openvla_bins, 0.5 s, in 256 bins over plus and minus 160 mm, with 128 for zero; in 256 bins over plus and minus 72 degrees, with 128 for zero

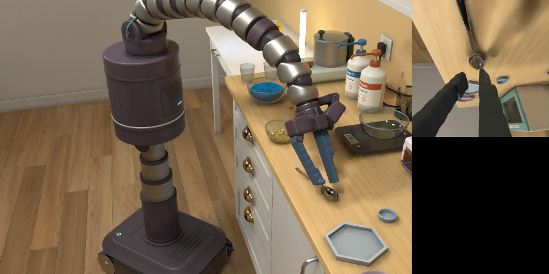R 335 112 1323, 30 95 -8, 91 -25 34, 28. Camera 831, -5 -87 -50

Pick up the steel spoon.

123 132 136 128 127 128 62
